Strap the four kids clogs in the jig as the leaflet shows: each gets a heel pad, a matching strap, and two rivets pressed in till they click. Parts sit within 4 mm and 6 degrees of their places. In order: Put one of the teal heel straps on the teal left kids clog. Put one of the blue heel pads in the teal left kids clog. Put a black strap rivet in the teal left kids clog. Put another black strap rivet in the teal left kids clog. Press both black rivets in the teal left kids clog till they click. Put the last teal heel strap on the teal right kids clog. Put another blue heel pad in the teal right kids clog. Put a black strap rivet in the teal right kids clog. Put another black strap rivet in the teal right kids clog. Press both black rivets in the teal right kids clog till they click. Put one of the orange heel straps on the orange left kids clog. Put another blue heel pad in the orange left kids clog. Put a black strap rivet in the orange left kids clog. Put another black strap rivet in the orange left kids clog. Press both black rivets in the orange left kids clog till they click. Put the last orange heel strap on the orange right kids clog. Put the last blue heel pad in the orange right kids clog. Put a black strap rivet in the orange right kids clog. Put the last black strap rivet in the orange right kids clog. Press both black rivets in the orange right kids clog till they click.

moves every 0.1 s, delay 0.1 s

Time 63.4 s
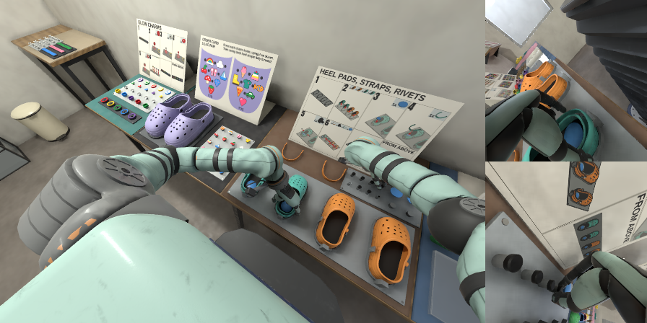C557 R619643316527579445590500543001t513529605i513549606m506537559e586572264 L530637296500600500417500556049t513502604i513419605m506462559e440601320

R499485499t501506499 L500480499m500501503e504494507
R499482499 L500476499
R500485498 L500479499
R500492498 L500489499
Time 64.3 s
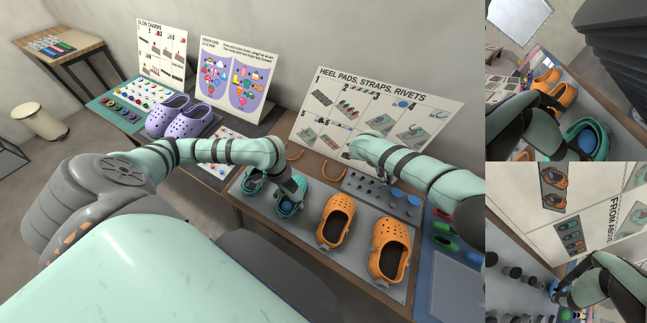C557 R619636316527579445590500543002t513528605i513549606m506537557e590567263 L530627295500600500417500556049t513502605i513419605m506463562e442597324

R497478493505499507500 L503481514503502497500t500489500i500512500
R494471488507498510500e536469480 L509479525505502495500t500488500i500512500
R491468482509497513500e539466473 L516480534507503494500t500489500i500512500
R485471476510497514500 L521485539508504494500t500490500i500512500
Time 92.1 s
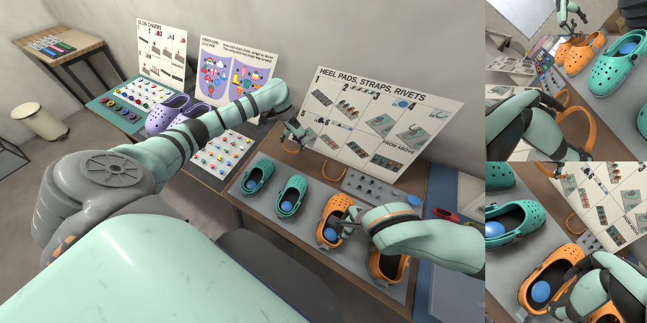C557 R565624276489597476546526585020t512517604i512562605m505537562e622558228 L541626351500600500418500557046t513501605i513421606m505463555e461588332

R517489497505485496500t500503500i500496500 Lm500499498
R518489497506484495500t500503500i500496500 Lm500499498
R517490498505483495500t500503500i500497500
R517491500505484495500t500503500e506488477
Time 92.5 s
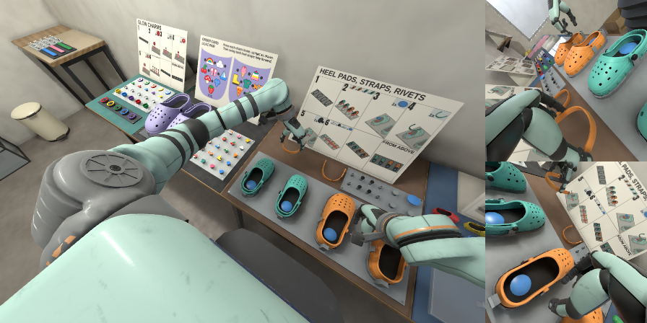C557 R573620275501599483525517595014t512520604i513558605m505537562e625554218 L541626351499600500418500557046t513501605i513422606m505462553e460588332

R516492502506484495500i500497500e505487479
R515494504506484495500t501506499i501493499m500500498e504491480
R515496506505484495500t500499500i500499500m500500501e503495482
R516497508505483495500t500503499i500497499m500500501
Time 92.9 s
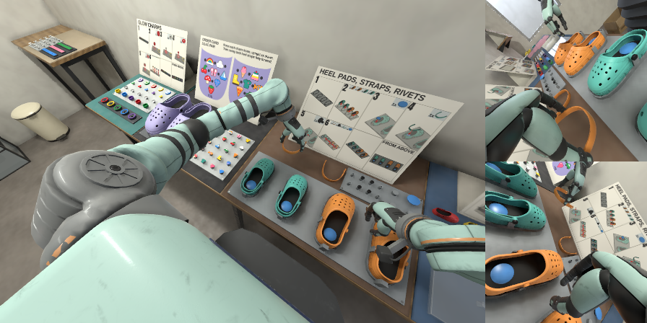C557 R580618277510599491504508600009t513523604i513553605m505537561e627551211 L541626351499600500418500557046t513501605i513422606m505462553e461588332

R515500510505483495500t500499501i500503501
R514501512505484495500 L499498498
R514501513506484495500 L495493492
R514501513506484496500 L491488484
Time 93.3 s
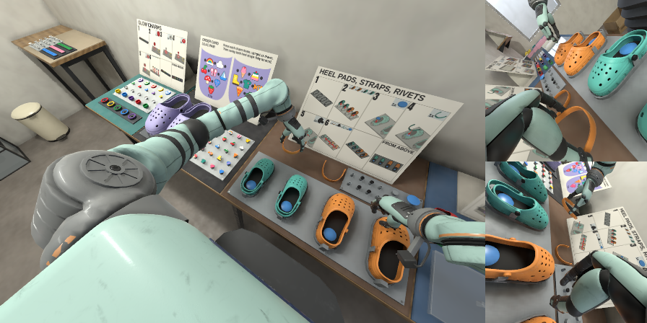C557 R588618284520598505475500597011t513523605i513556606m505537562e627549204 L540625350499600500418500557046t513501605i513422606m505462553e459588332

R514500512506484495500 L492485472
R514500512506483495500 L495485462
R515501512505483495500 L502487455500500499500
R515502513505484495500 L508491452e501509494
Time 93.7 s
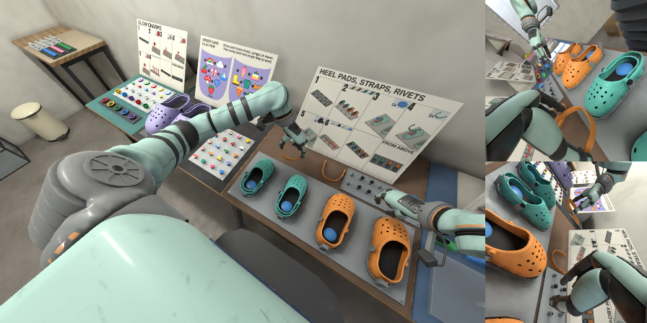C556 R595619290524595518451495587011t513523605i513556606m505537562e628546204 L539619335500600501417500556046t513501605i513422606m505462553e453589331

R515502513505484495500 L512494452e509510493
R514502513505483495500 L514496452e513509494
R513502513506483495500 L515496452e516508494
R512502513506484495500 L515496452t502488501e519508493
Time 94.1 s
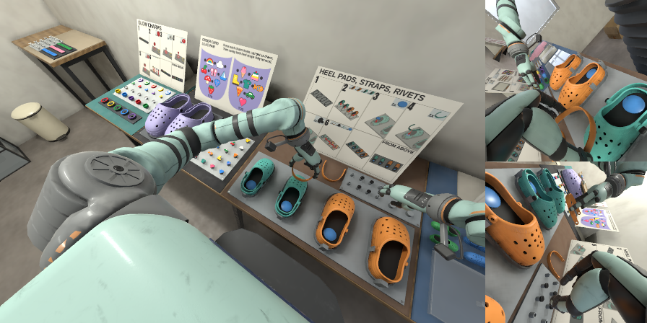C556 R601621297524592532430493571011t513523605i513556606m505537562e627539211 L545618313500600501417500556046t513501605i513422606m505462553e457593328

R511503513506484495500 L514496453e521508492
R509505512505484495500e485477542 L513496453e523508490
R506508511505484494500e489494531 L514497453
R503512510505483495500e493507523 L515498452500500499500
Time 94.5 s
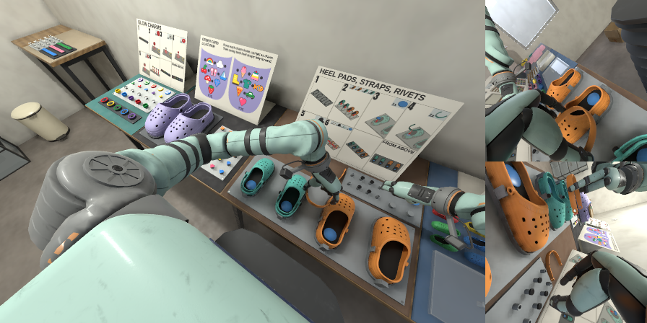C557 R606624303521586546414494551011t513523605i513556606m505537562e622530227 L552617292500600501417500556046t514501605i513422606m505462553e468597324

R501514510505484495500e495516520 L515503453
R499516510505484495500e497520514 L514510457
R498517510505485495500e497524513 L510521469500501499500t499488500
R497519508504487495500e496523513 L505531484
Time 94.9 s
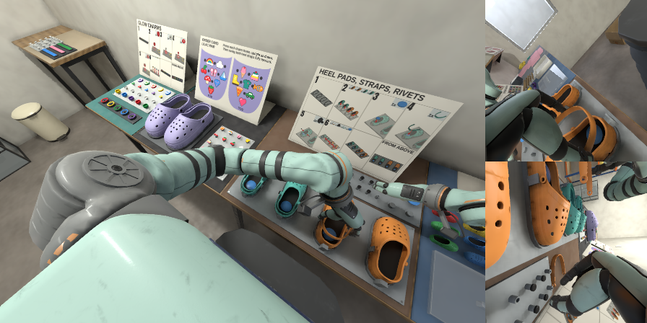C556 R606632309514581557404497527011t513523605i513556606m505537562e619538234 L558622275501600501418500557046t514500605i513422606m505462553e476602316

R497516506503490497500 L501528493
R497513504502495498500 L499520498
R498507502501498499500 L499509500
hold
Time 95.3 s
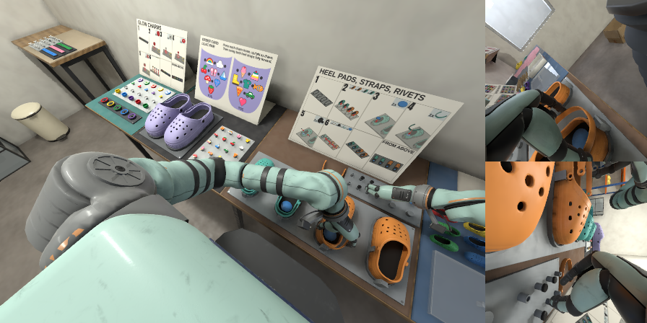C557 R605637310511579561402500518011t513523605i513556606m505537562e619544237 L559632273501600501418500557046t513500604i513422606m505462553e475606311

hold
hold
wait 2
L498498500
hold
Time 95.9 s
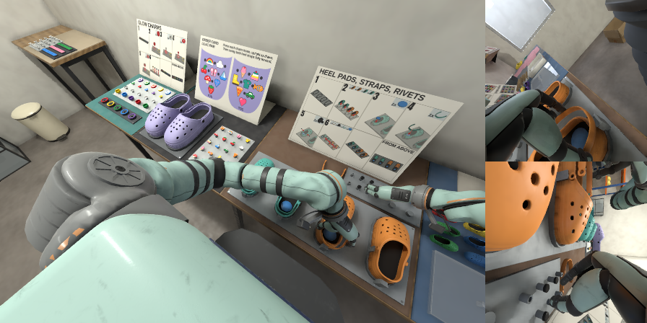C557 R605638311511579561402500517011t513523605i513556606m505537562e618544237 L559632273501600501418501557046t513500604i513422606m505462553e474606311

hold
R499505499 L499501501500499499500
R500511499 L499504502499499498500
R499511499500501500500 L499505502
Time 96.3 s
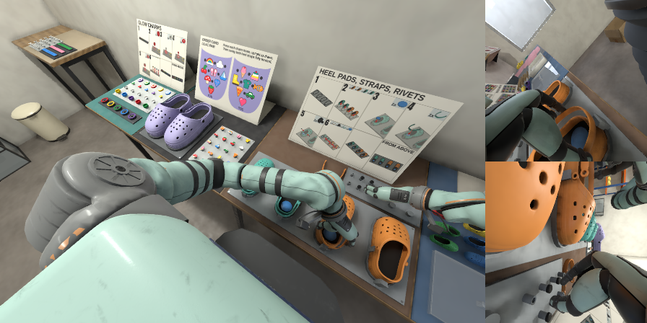C556 R605640311510579561402500517011t513523605i513556606m505537562e618546238 L559632273502600501417502556046t513500604i513422606m505462553e474607311

R499508499 L498504501
R499503500 L499502499
L500501498
L500502499t501489501i500511500
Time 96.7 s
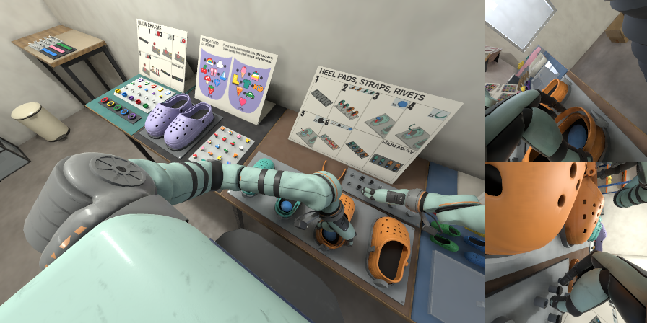C556 R606643310511579561402500518011t513523605i513556606m505537562e618549238 L559635273503600500417502556046t513500604i513422606m505462553e473608310

L499502500
L498502500
L498501500
L498500499
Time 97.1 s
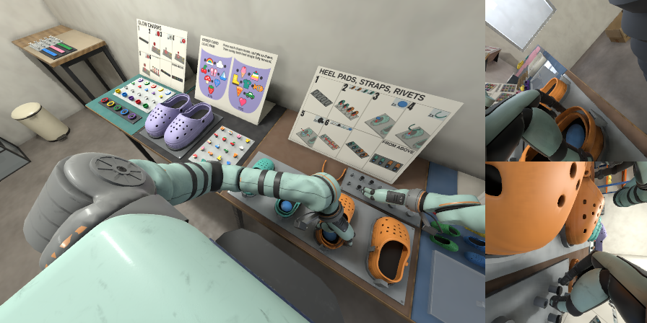C556 R606643310511579561402500518011t513523605i513556606m505537562e618549238 L559636273503600500417502556046t513501605i512422605m505462553e472608310

hold
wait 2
Rt500506500i500494500 Lt500494501i500505501
Lt499500500i500500501
Rt500506500i500493500 Lt500501500i500499500
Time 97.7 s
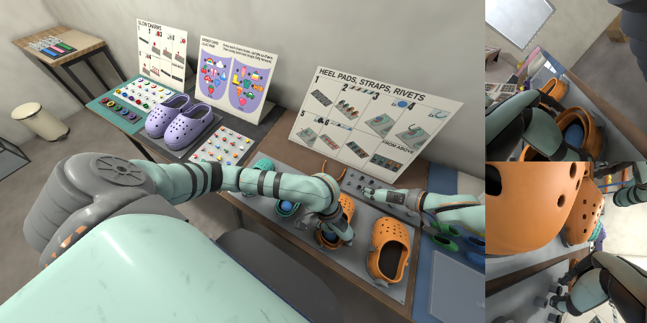C556 R606643310511579561402500518007t513525605i513554606m505537562e618549238 L559636273503600500417502556047t513501605i512421605m505462553e472608310

Rt500505500i501493500 Lt500502500i500499500
Rt500501499i500496499 Lt500502500i500499500
Rt500505498i501494497m500500499 Lt500503500i500497500
R499499499t501507498i501493497m500500497 Lt500504500i500495500m500501504
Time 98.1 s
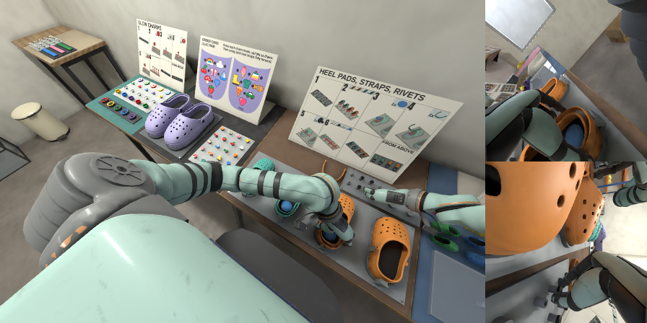C556 R606643311511579561402500518003t513527605i513549606m505537562e618549238 L559636273503600500417502556050t513503605i512419605m505462553e472608310

Rt501509498i501493498 Lt500503500m500500505
Rm500500497 Lt500501500m500500505
Rt500507498m500500497 Lm500500505
R499495500 L499494499m500501504
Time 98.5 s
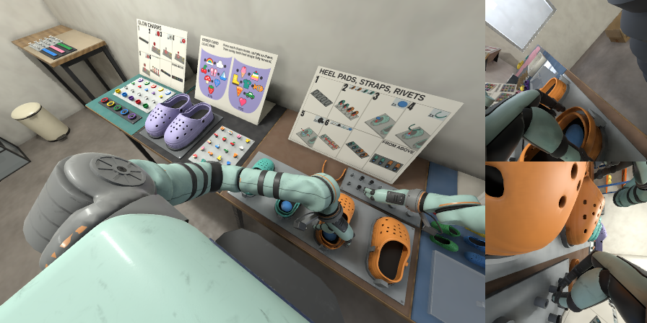C556 R606643310511579561402500518002t513529605i513549606m505537560e618549238 L559636273503600500417502556055t513507604i512416605m505463557e472608310

R499490500 L499487499m500501504
R499486499t501507498m500500497 L499480500
R499482499 L499475500
R499484500 L498479499e506494505
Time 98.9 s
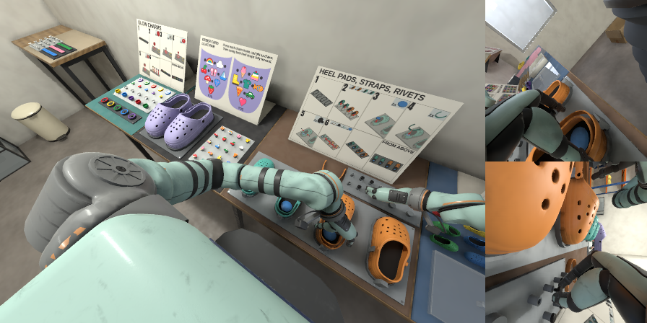C557 R606639310511579561402500518002t512528605i513549606m505537556e619545237 L559630273503600500417502556054t513506604i512416605m505464562e474605313

hold
L499497500
hold
R499498499
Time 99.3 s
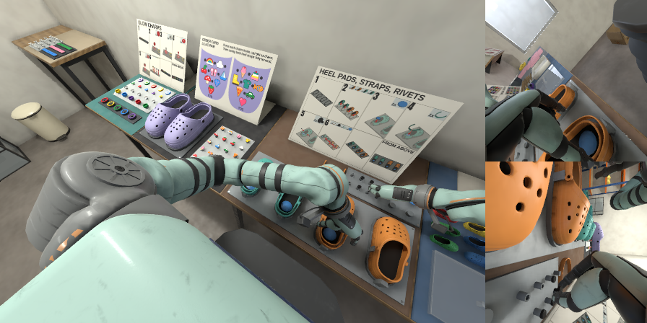C556 R606636310511579561402500518002t513528605i513549606m505537555e619543237 L559626273503600500417502556054t513506604i512416605m505464562e475605313

R499496498499501501500 L496495502501500499500t500494500i500504500
R501493497498504503500 L492489507503501498500t500489500i500510500
R503489495496507505500 L490484518505503496500t500489500
R505486493494509508500e503492493 L492481530507504494500t500490500
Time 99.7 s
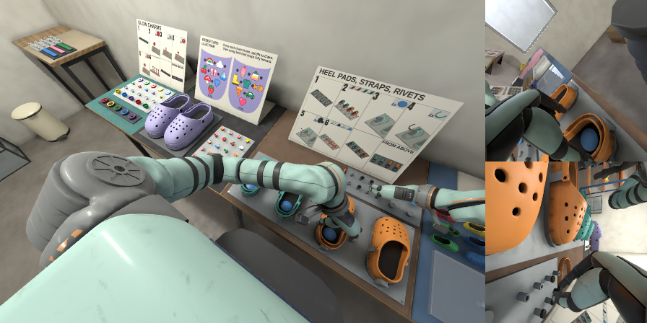C556 R606635310511580559402498521002t513528605i513549606m505537555e619542236 L558624275504600502418502557046t513501605i512421607m505464562e474604314

R507484492493510510500e505494489 L498483538508504493500t500489500i500506499
R508483491492511511500e505493487 L505489543508504493500t500489500i500510500
R508483490492512511500e504491488 L512494545509504493500t500491500i500511500
R507483490492512511500e503490489 L518497543509504493500t500491500i500511500
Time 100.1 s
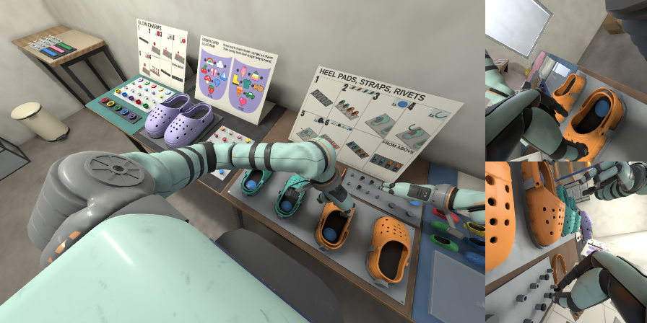C557 R609629306507587549408487537002t513528605i513549606m505537555e621538231 L558618291515598513422504562029t513488605i512431606m505464562e469599321

R505484490492512511500e503492489 L524499538509504493500t500492500i500506500
R504485489492512511500e503493489 L532501531510504492500t500497500i500506500
R502486488492511511500e503494488 L539504521510504492500i500503499
R500488486492511511500e503495487 L544507510510504492500t500496499i501507499m500500499
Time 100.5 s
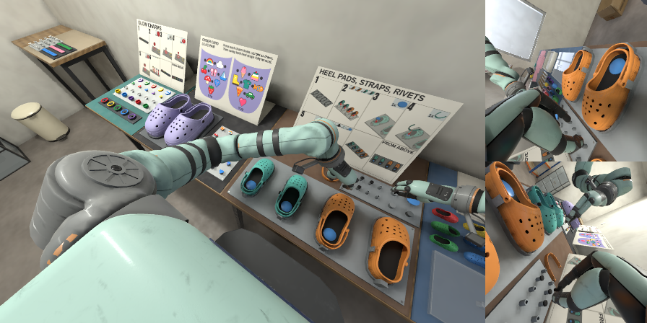C556 R612622300499594535422477558002t513528605i513549606m505537555e623533223 L572618310528592526427503569015t513480605i513441606m505464562e476596322

R497490485493512511500 L545512503509504492500t500498500i500502500m500499500
R494491484493512511500e502495487 L543518501509504492500t500496499i500504500m500500499e530496486
R492492484492511511500e502496487 L536525502509504492500t499500500i500499500m500500501e524495490
R491493484492511511500e502496488 L526530503508503493500i500499500
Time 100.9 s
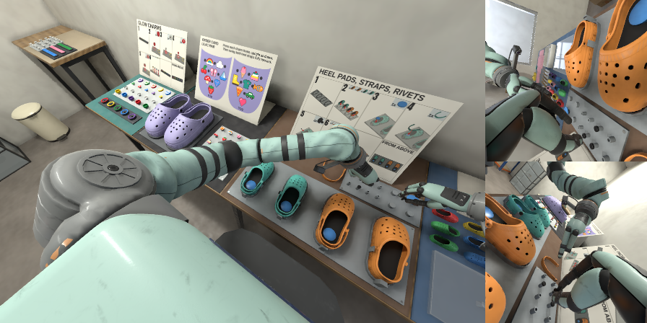C556 R610619293488596525438473574002t513528605i513549606m505537555e624530216 L592625314540585535432501574010t513477604i513445605m505463562e489594317

R490494484492512511500e502497486 L515529503506502495500t500501500
R489494485492512511500e501496488 L506523501504502497500
R488495486492511511500e500495492 L502514499502501498500
R486496488492511511500e500497493 L500505498
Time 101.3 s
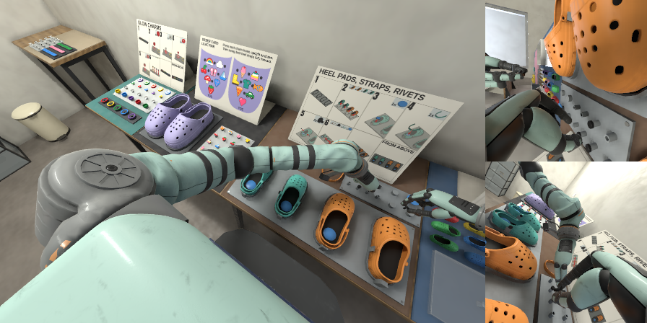C557 R606616286475595517458474587002t513528605i513549606m505537555e625527210 L598637315546579540435499576011t513477604i513444605m505464563e492596312

R485497490492512511500
R483499491492512511500
R482498492492511511500
R482499493492511511500
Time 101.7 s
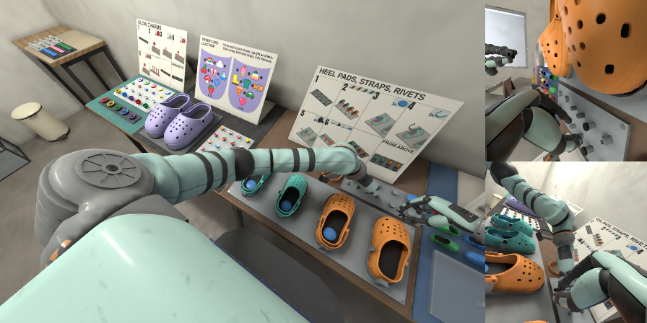C557 R600616282463592512476479595002t513528605i513549606m505537555e625527207 L598637315546579540435500576011t513477604i513444605m505464563e492596312

R481499493492511511500
R480499493492512511500
R481500493492512511500
R481500493492512511500
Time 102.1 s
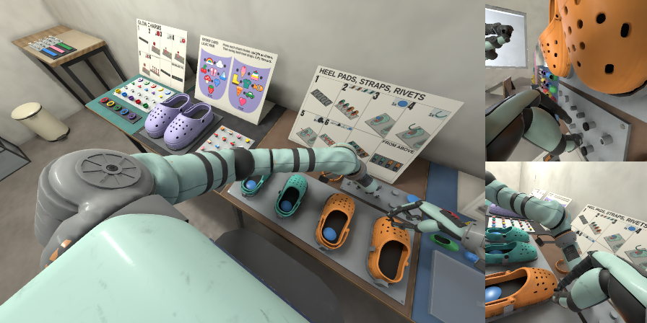C557 R592616279450586508497489599002t513528605i513549606m505537555e625528205 L598637315546579540435500576011t513477604i513444605m505464563e492596312

R481501494493511511500
R483503495493511511500
R485506495492512511500
R487509495492512511500
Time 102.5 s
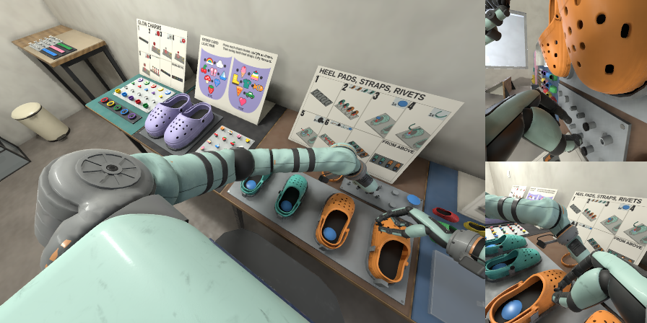C557 R584617276437577509516502599002t513528605i513549606m505537555e626532201 L598637315546579540435500576011t513477604i513444605m505464563e492596312

R490512496493512511500
R492515497493512511500
R494520498493511510500
R495526499493511509500
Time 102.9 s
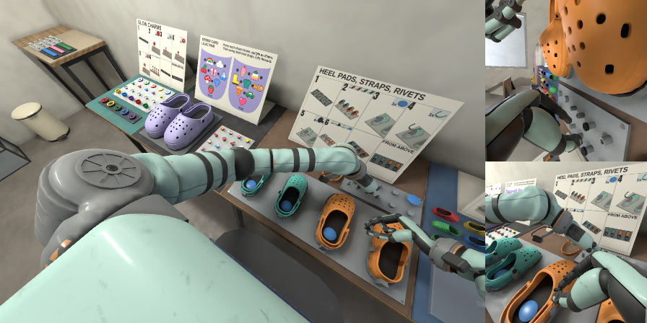C556 R579624275425565513533520592002t513528605i513549606m505537555e627547196 L598637315546579540435500576011t513477604i513444605m505464563e492596312

R496527499495508507500
R498522499498504503500
R498514499499502501500
R498505500
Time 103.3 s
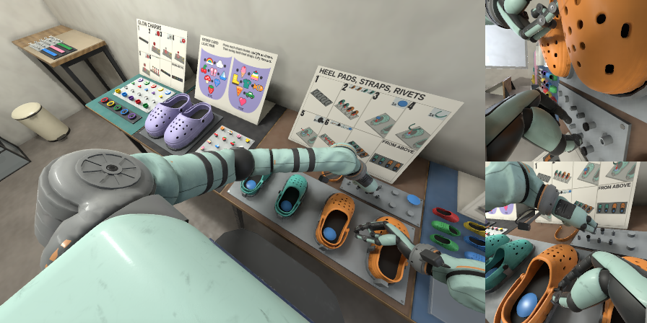C557 R578634275421559516540529587002t513528605i513549606m505537555e626558195 L598637315546579540435500576011t513477604i513444605m505464563e492596312

R499500500
hold
hold
L499505500
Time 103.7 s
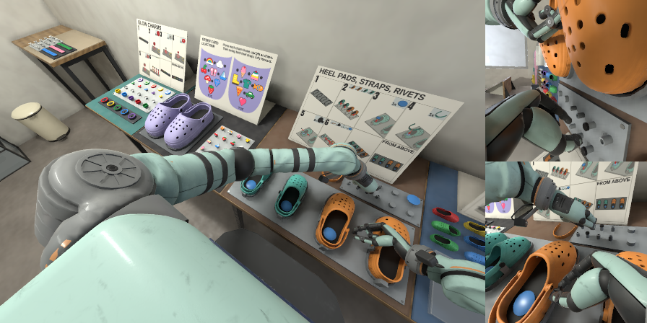C557 R578636275421559516540529587002t513528605i513549606m505537555e626558195 L598637315546579540435500576011t513477604i513444605m505464563e492596312

L499511501
L499511501
L498508500
L498504499
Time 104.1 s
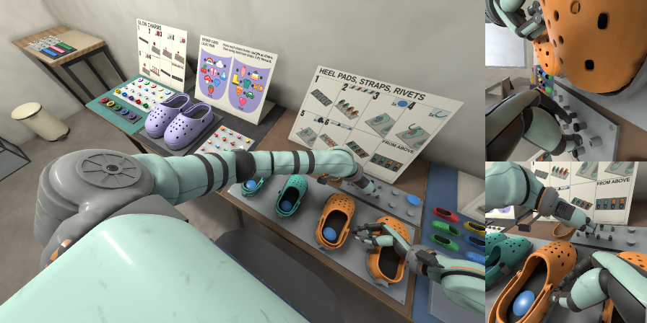C557 R578636275421559516540529587002t513528605i513549606m505537555e626558195 L599642316546579540435499576011t513477604i513444605m505464563e493597311

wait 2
L499498500
hold
Lt500497500i500502500
Lt500495500i500505500
hold
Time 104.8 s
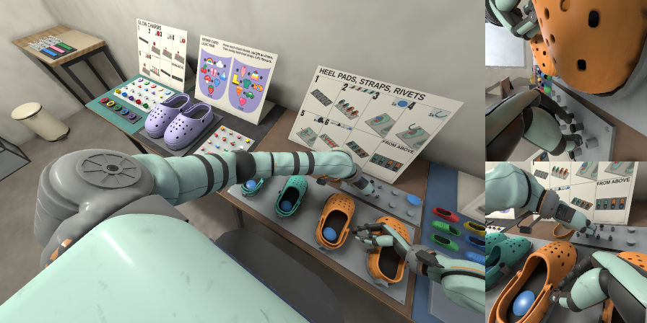C557 R578635275421559516540529587002t513528605i513549606m505537555e626558195 L599643315546579540435500576010t513476604i513445605m505464563e493597310

Lt500496500i500505500
Lt500496500i501505500
Lt500496500i501505500
Lt500499499i500502499
